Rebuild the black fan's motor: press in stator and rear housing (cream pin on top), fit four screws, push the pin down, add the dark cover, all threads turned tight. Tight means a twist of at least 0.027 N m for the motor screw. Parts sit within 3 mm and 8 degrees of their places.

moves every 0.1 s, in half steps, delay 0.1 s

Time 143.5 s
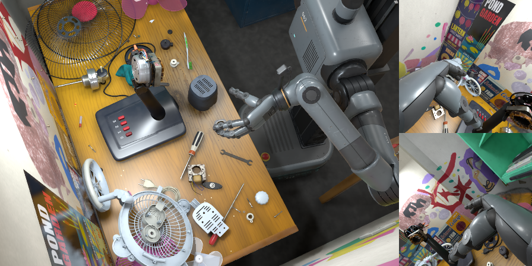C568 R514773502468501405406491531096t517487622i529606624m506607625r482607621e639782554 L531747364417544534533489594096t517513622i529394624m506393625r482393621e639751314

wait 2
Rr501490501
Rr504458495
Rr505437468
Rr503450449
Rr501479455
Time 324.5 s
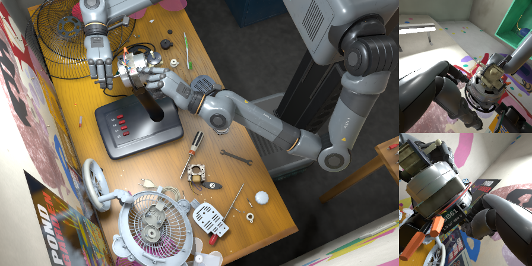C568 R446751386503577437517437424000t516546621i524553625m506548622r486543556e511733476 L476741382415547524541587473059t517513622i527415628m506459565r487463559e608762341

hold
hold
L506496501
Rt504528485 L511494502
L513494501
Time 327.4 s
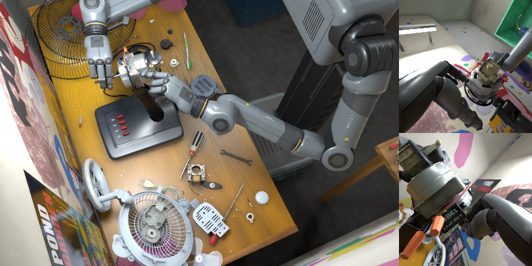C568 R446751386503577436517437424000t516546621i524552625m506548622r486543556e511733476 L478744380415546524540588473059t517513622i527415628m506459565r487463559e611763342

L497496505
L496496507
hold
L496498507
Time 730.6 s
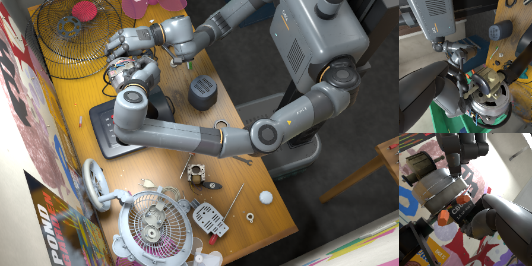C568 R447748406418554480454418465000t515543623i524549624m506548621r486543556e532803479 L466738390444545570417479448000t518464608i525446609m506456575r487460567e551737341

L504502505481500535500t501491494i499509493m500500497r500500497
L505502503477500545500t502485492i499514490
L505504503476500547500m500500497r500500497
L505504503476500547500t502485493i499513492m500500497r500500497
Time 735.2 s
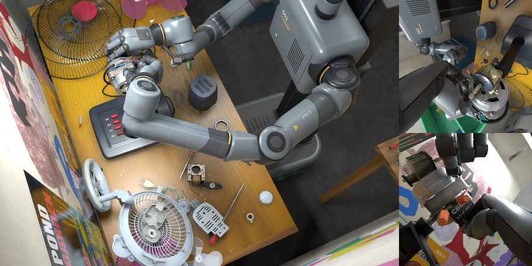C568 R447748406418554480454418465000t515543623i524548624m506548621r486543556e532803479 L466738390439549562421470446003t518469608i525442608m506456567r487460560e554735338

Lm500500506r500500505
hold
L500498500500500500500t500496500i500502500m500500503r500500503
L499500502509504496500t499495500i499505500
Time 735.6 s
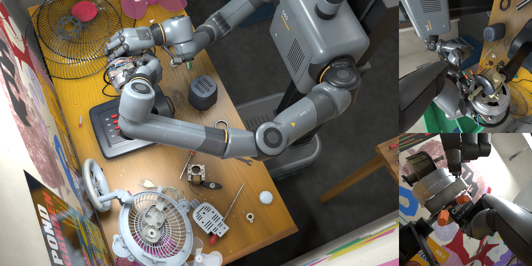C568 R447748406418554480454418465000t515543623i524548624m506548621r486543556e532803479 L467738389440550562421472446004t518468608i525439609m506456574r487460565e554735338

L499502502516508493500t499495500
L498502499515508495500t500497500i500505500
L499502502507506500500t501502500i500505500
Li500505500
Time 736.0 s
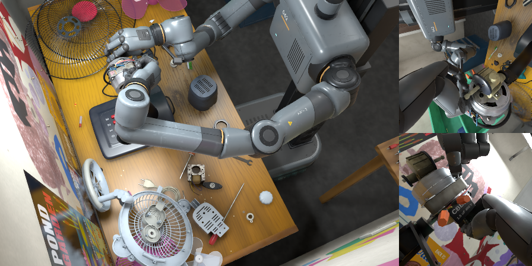C568 R447748406418554480454418465000t515543623i524548624m506548621r486543556e532803479 L466738390444546569418480447000t517464608i525445609m506456575r487460567e551737341

L502500504498500503500t501499499i500501499
L503500502490500520500t501492497i500505496m500500498r500500498
L503502502483500536500t502486494i499510492m500500497r500500497
L505504503477500545500t502484492i499513490m500500497r500500497
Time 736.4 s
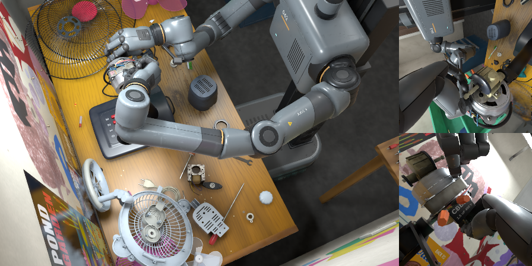C568 R447748406418554480454418465000t515543623i524548624m506548621r486543556e532803479 L466738390440543568420469449000t518464607i524447609m506456574r487460566e555737336

L505504503476502547500t501488495i499510493m500500497r500500497
L505506503475502545500t502487494i499511493m500500497r500500497
L505506503478500540500t502486493i499512492m500500497r500500497
L503504502486500527500t503484491i499513491m500500497r500500497
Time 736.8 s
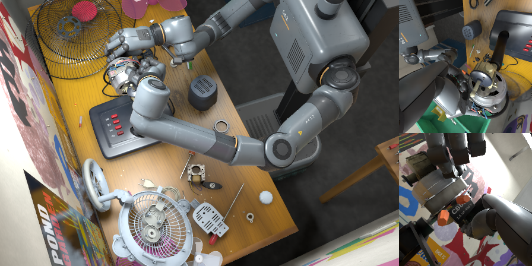C568 R447748406418554480454418465000t515543623i524548624m506548621r486543556e532803479 L467738390428531562436436457000t518464608i524448608m506456570r487460562e562737328

Li499512491m500500497r500500497
Lt502482490i499513491m500500497
Lt502483491i499510493m500500497r500499498
Lt503483491
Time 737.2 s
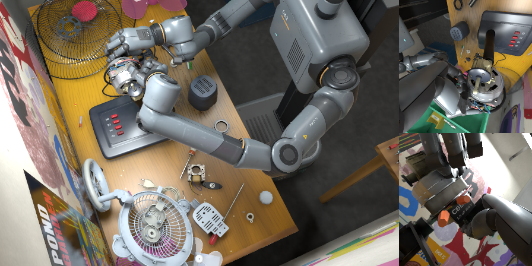C568 R447748406418554480454418465000t515543623i524548624m506548621r486543556e532803479 L467738390425527561442429460000t517463607i524452606m506456566r487460558e563737328

Lt503486493i499508495r500499500
Lt503495497i500500498m500500504r500501504
L501498498506498487500t502506502i501491502m500501507r500501505
L499496497517494461500t502510503i501488503m500501508r500501506
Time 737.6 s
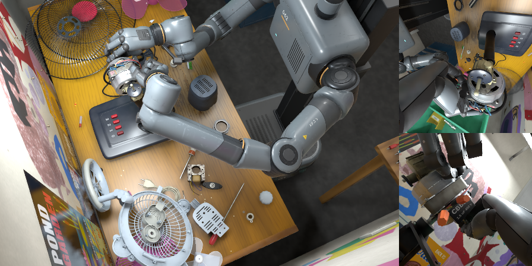C568 R447748406418554480454418465000t515543623i524548624m506548621r486543556e532803479 L467738390426528561440430460000t516459605i524450606m506457567r487459560e562737328

L498492496524490442500m500499506r500500506
L494492494525488436500t501508502m500499504
L495496497519492449500t501506502
Lt500501500
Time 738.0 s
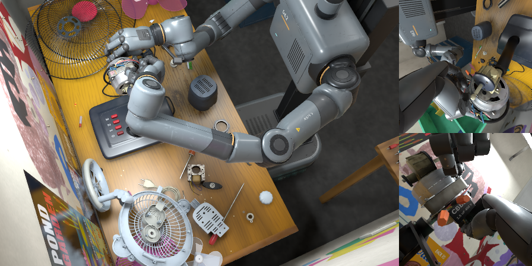C568 R447748406418554480454418465000t515543623i524548624m506548621r486543556e532803479 L467738389437547562422466447004t517468608i525439609m506456575r487460567e554735337

L504496500501500494500
hold
hold
L497500501509504496500t500494500i499506500
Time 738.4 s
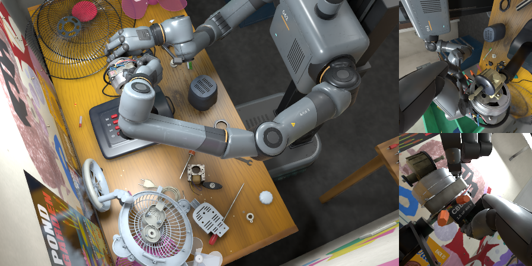C568 R447748406418554480454418465000t515543623i524548624m506548621r486543556e532803479 L467738390440550562421472446005t517469608i525439609m506456575r487460567e554735338

L497500501519508493500
L497500501515508495500i499506499
Lt500502500i499506499
L502500504502502501500t501499499i500503498m500500499r500500499
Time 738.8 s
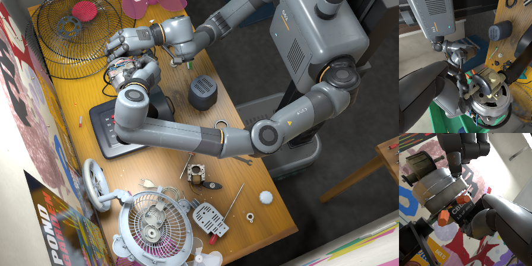C568 R447748406418554480454418465000t515543623i524548624m506548621r486543556e532803479 L466738390445546569417480447000t517464607i525446609m506456575r487460567e551737341

L503500502500500504500t501493496i499507495m500500497r500500497
L503500502490500520500t502486493i499511491
L503502502480500537500t502484492i499512491m500500497r500500497
L505502503477500545500t502486493i499511492m500500497r500500497
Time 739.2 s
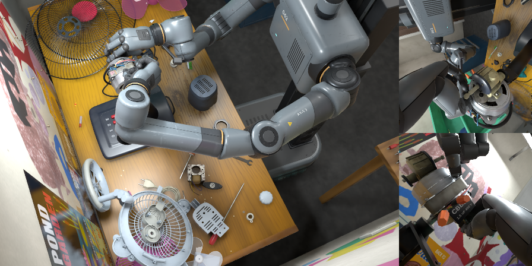C568 R447748406418554480454418465000t515543623i524548624m506548621r486543556e532803479 L466738390440543568420469449000t517465607i524447608m506456572r487460564e555737336

L505504503477502545500t502488494i499510493m500500497r500500497
L505504503477502545500t502487493i499511492m500500497r500500497e536498464
L505504503478502543500m500500497r500500497
L503502502486500527500t501489494i499509494m500500497
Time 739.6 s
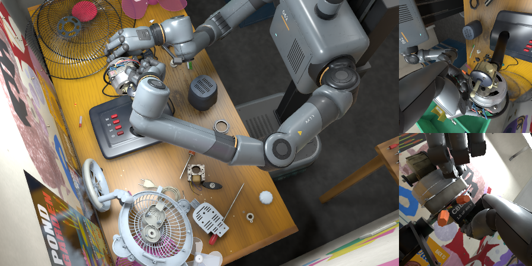C568 R447748406418554480454418465000t515543623i524548624m506548621r486543556e532803479 L467738390428531562436436457000t517465607i524447608m506456568r487460560e562737328

L502502501495500509500t502488494i499509494m500500497r500499497
Lt502486493i499511493m500500497
Lt502485492i499512492m500499498
Lt502488494i499509494r500499500
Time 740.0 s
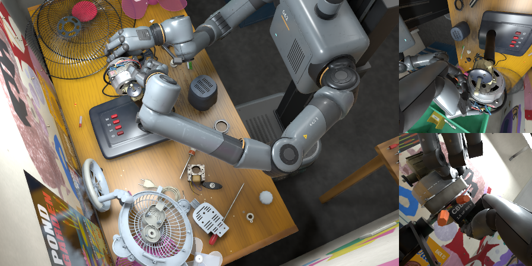C568 R447748406418554480454418465000t515543623i524548624m506548621r486543556e532803479 L467738390426528561441430460000t517464607i524448608m506456565r487459557e563737327

L500502500500500500500t501496498i500503498m500500501r500500501
L500500500501500498500t500501500i500499500
L501498498510496476500t500502500i500498500
L499494497519492449500t500503500i500497500
L497492498525490436500t500503500i500496500m500500501
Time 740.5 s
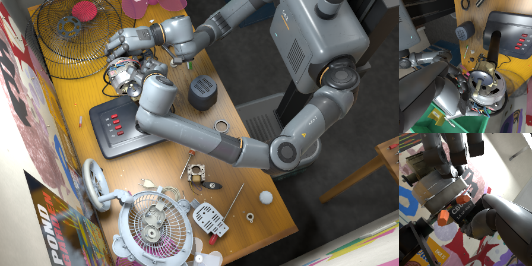C568 R447748406418554480454418465000t515543623i524548624m506548621r486543556e532803479 L467738390430537561431445454000t517466607i525446608m506456565r487459558e560736331

L498492499523490439500t500503500i501494501m500501504r500501503
L501494498513494463500t500501500m500500506r500501505
L503496499505498489500m500500506r500501506
Li500498500m500500505r500500505
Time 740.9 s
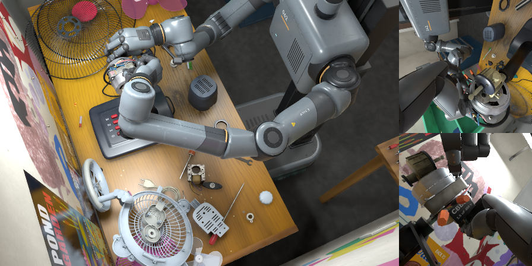C568 R447748406418554480454418465000t515543623i524548624m506548621r486543556e532803479 L467738390440550562421472446004t517469607i525440609m506456571r487460563e554735337

Li500499500
L500500500503500499500t500496500i500503500m500500502r500500502
L498500499509504496500t500495500i499505500
L497500501516508493500r500500501
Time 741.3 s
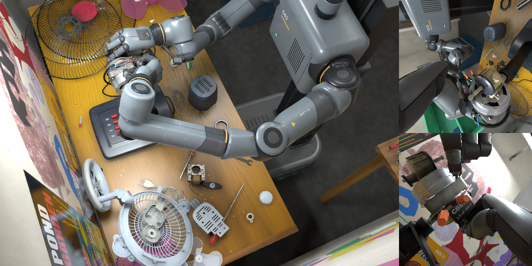C568 R447748406418554480454418465000t515543623i524548624m506548621r486543556e532803479 L467738390441549564420475446000t517466607i525442609m506457574r487460566e553735338

L499502502512508496500t500497500i499505500
L501500503507506500500t500502500i499505500
L501500503i499505500
L501500503498500503500t501498499i500502498r500500499
